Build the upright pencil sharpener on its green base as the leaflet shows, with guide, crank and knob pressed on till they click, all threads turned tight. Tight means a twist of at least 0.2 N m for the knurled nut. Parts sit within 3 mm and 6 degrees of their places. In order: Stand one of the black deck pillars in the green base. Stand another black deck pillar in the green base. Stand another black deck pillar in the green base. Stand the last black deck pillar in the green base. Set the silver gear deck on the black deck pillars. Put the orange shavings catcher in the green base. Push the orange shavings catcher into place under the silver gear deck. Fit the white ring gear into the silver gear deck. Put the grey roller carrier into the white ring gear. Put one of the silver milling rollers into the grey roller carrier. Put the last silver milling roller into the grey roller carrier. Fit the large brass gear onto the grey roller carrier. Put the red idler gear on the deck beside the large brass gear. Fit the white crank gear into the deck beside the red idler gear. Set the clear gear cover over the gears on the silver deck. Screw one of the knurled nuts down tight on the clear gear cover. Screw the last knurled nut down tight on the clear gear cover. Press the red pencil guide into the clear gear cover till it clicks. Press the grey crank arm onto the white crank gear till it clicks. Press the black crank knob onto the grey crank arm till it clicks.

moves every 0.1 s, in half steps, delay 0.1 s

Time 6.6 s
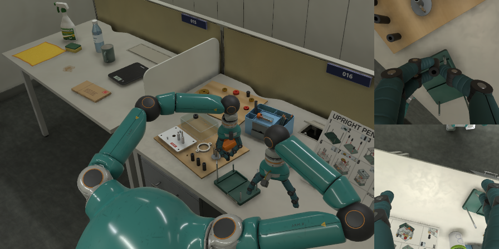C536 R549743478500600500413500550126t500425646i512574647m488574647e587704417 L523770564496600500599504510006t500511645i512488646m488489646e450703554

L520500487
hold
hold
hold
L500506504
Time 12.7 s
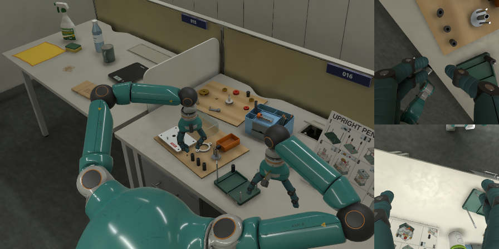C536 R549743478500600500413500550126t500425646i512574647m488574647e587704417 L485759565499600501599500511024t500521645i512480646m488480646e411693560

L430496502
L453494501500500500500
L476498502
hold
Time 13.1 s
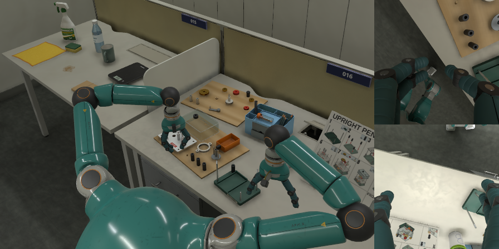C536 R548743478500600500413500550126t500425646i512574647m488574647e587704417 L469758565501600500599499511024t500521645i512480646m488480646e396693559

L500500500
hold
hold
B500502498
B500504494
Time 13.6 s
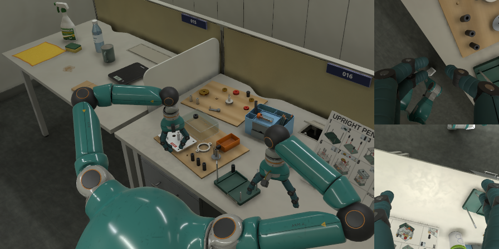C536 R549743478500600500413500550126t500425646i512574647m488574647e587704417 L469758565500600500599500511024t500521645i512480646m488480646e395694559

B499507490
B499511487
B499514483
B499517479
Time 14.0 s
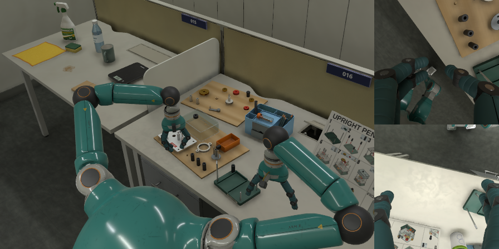C536 R547743477500600500415500552126t500425646i512574647m488574647e584704415 L470758565500600500600500509024t500521645i512480646m488480646e395694561

B498519475
B498522471
B498524468
B498527465
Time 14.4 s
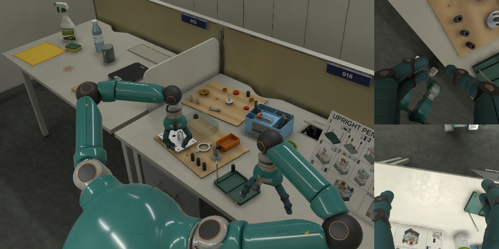C536 R542743473500600500419500558126t500425646i512574647m488574647e575704408 L472758567500600500600500501024t500521645i512480646m488480646e397694568

B498529463
B499531460
B499533457
B498535455
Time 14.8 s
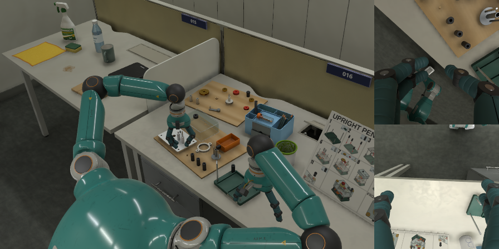C536 R535743468500600500426500567126t500425646i512574647m488574647e560704400 L475758570500600500600500490024t500521645i512480646m488480646e401694579

B498536454
B498537452
B498538450
B498539450
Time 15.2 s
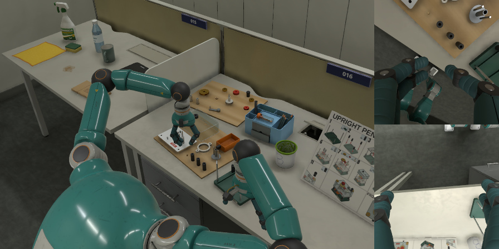C536 R526743464500600500435500576126t500425646i512574647m488574647e540704392 L479758572500600500598500478024t500521645i512480646m488480646e408694592

B498540449
B498540449
B498539449
B498539449
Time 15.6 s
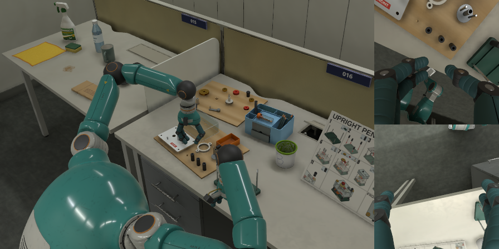C536 R512743460500600500449500586126t500425646i512574647m488574647e517704387 L485758574500600500592500461024t500521645i512480646m488480646e417694605

B498539449
B498538451
B498537452
B498536454
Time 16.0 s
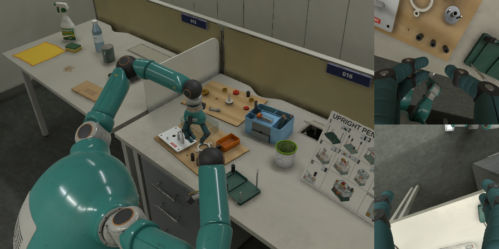C536 R502743458500600500461500592126t500425646i512574647m488574647e493704386 L490758575500600500586500449024t500521645i512480646m488480646e428694616

B498535456
B498533458
B498531460
B498529462
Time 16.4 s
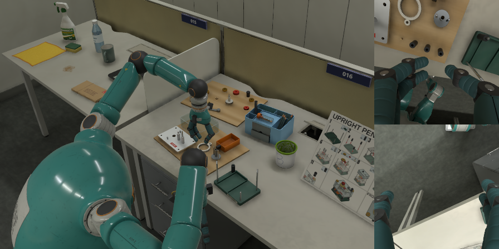C536 R491743458500600500474500596126t500425646i512574647m488574647e473704388 L495758576500600500578500438024t500521645i512480646m488480646e439694624

B498526465
B498524469
B498522472
B499519475
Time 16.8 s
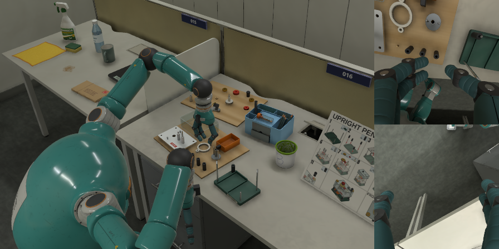C536 R481743459500600500486500599126t500425646i512574647m488574647e457704391 L500758575500600500570500429024t500521645i512480646m488480646e449694629

B499516479
B499513483
B499510487
B499507491
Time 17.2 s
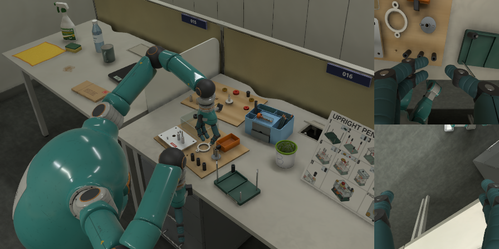C536 R476743460500600500492500600126t500425646i512574647m488574647e447704393 L502758575500600500566500425024t500521645i512480646m488480646e455694632

B500504495
hold
hold
hold
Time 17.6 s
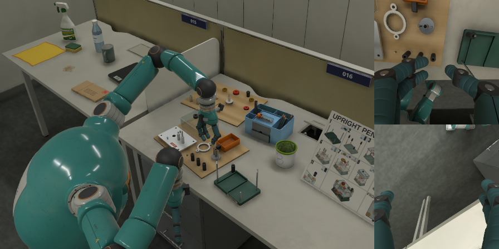C536 R474743461500600500494500600126t500425646i512574647m488574647e445704394 L503758575500600500564500423024t500521645i512480646m488480646e457694633

hold
hold
hold
L494496504498494502500i500501500m500501500
L485494507496486504500t500498500i500502500m500502500
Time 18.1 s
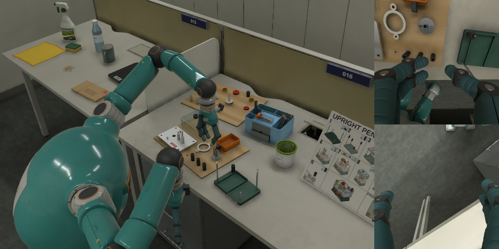C536 R474743460500600500494500600126t500425646i512574647m488574647e445704394 L503758575500600500564500423024t500521645i512480646m488480646e457694633

L481504511494476506500t500501500i500499500m500499500
L477520514491468509500t500497500i500502500m500502500
L470538520489458511500t500500501i500499500m500500501
L466552521485452511500
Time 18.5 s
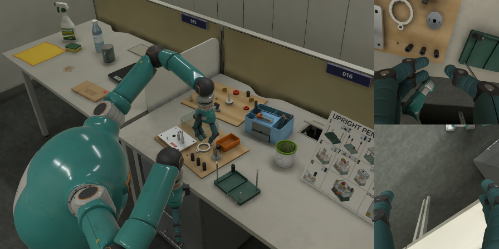C536 R474743460500600500494500600126t500425646i512574647m488574647e445704394 L499759577496600495576500435023t500521645i512481646m488480646e454695637

L464560521483450509500t500501500i500499500
L464560519483452507500
L469552518488460505500m500500499
L475544514490468503500
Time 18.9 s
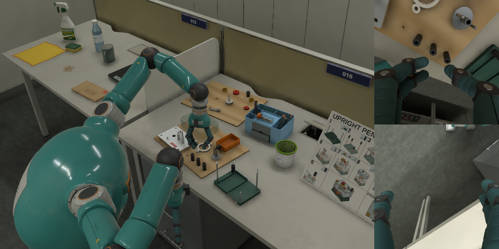C536 R474743461500600500494500600126t500425646i512574647m488574647e445704394 L491771581494598482594500467023t500520645i512480646m488481647e445702646

L481534511492478503500
L485524509494486502500e479506512
L492512505e488498505
hold
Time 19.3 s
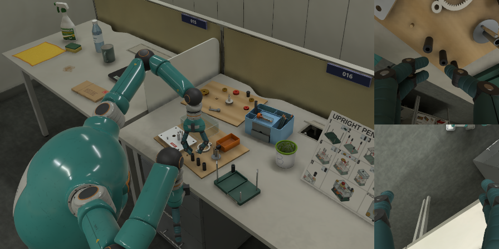C536 R474743461500600500494500600126t500425646i512574647m488574647e445704394 L487779583496597475599500484023t500520645i512480646m488481646e439705650

L500500500500500500500
hold
L500500502
L495502518500500502500
L488502531498500504500
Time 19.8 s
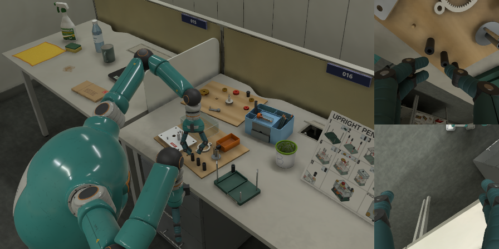C536 R474743460500600500494500600126t500425646i512574647m488574647e445704394 L486779583496597474599500485023t500520645i512480646m488481646e439705651

L490502523
L495502508500500500500
hold
L500500500
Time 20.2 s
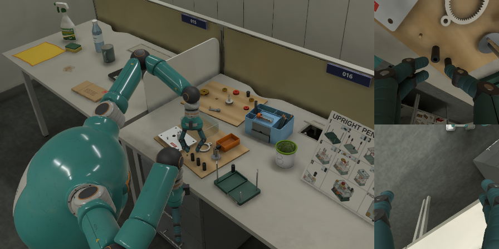C536 R474743461500600500494500600126t500425646i512574647m488574647e445704394 L485780588495596473599501485023t500520645i512480646m488481646e435706653

L500502500
L500520500
L500538500
L500540500
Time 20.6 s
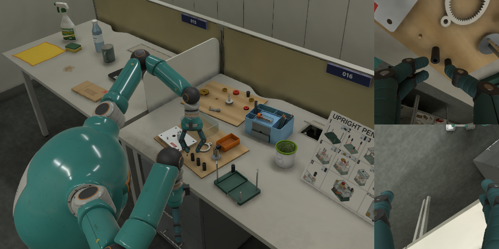C536 R474743460500600500494500600126t500425646i512574647m488574647e445704394 L485781588495596474599501485023t500520645i512480646m488481646e435706653

L500530500
L498516500
hold
hold
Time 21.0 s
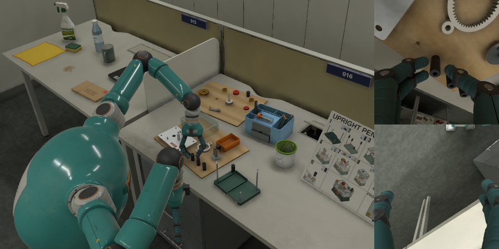C536 R474743460500600500494500600126t500425646i512574647m488574647e445704394 L484788588495596474599501485023t500520645i512480646m488481646e437708652

hold
Lt500495500i500504500m500504500
hold
Li500504500m500504500
Lt500495500i500505500m500504500
Lm500504500
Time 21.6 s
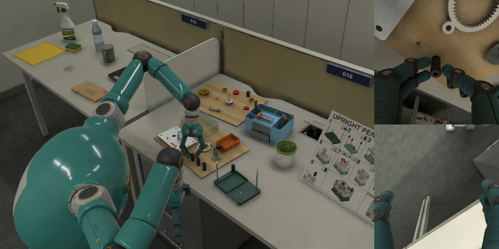C536 R474743460500600500494500600126t500425646i512574647m488574647e445704394 L484788588495596474599501485015t500516645i512484646m488484646e437708652

Lt500495500i500505500m500504500
Lt500501500i500505500m500504500
Lt500499500i500501500m500501500
Lt500495498i500502499m500502499
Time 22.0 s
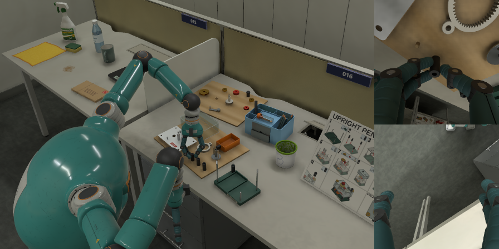C536 R474743460500600500494500600126t500425646i512574647m488574647e445704394 L484788588495596474599501485009t500513646i512488647m488487647e437708652

Lt500491496i500503498m500503498
L502496500t500492497
L502490500i500505498m500505499
L500478500i500506498m500505499
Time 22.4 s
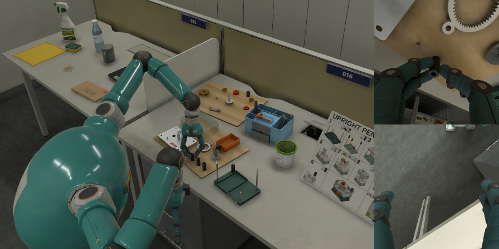C536 R474743461500600500494500600126t500425646i512574647m488574647e445704394 L484788588495596474599501485007t500511645i512487647m488488646e437708652

L500468500
L500470500
hold
hold
